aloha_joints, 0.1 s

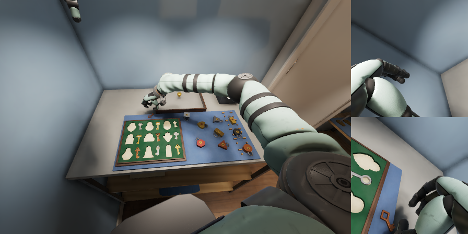R joints 78 44 -81 72 107 -45 0, 600 -106 73, -1 0 -100, 63 78 0, 13, tips 14 21 91, 14 58 92, 6 36 62. L joints 150 42 -102 83 132 -100 101, 479 27 515, 13 15 -98, -98 -10 -15, 81, tips 13 10 103, 18 -89 104, 3 -90 105. Torso joints 289. Base. Head -22 45. Camera 110 -32 565, 60 -27 -75, -38 -93 3
[2.615, 0.731, -1.782, 1.454, 2.311, -1.747, 1.755, 1.00, 0.013, 0.010, 0.103, 0.018, -0.089, 0.104, 0.003, -0.090, 0.105, 1.356, 0.769, -1.412, 1.254, 1.871, -0.778, -0.003, 0.17, 0.014, 0.021, 0.091, 0.014, 0.058, 0.092, 0.006, 0.036, 0.062, 0.289, 0.000, 0.000, 0.000, -0.388, 0.780]

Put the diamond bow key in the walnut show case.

[2.615, 0.731, -1.782, 1.454, 2.310, -1.747, 1.755, 1.00, 0.013, 0.010, 0.103, 0.018, -0.089, 0.104, 0.003, -0.090, 0.105, 1.403, 0.750, -1.536, 1.254, 1.712, -0.664, 0.259, 0.17, 0.014, 0.020, 0.091, 0.014, 0.057, 0.092, 0.006, 0.036, 0.062, 0.289, 0.000, 0.000, 0.000, -0.387, 0.780]
